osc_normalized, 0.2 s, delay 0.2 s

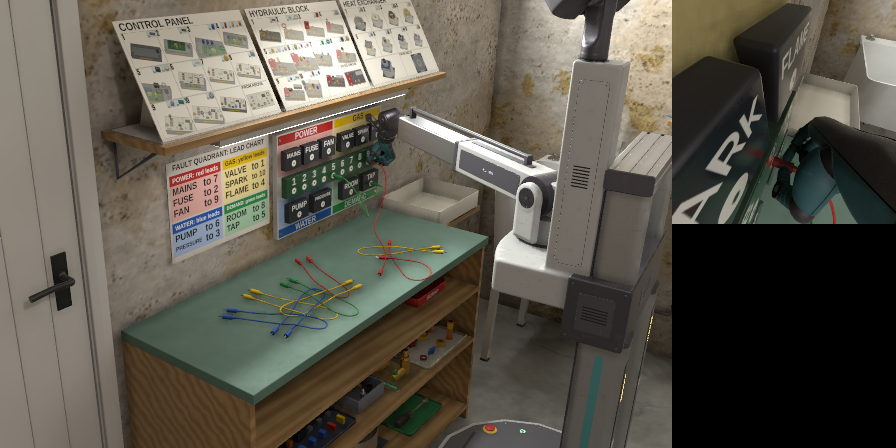R 830 -412 222, 48 27 -83, -9 -93 -35, 0, tips 16 37 104, 20 57 102, 7 32 70, -8 29 64, -17 30 57. Base. Camera -436 1900 1027, 48 -79 -37, -85 -53 2

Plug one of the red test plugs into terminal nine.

[-0.034, 0.000, -0.004, 0.000, 0.000, 0.000, 1.00, -0.025, -0.078, 0.063, -0.013, 0.077, 0.058, 0.000, 0.000, 0.000, 0.000, 0.000, 0.000, 0.000, 0.000, 0.000, 0.000, 0.000, 0.000]
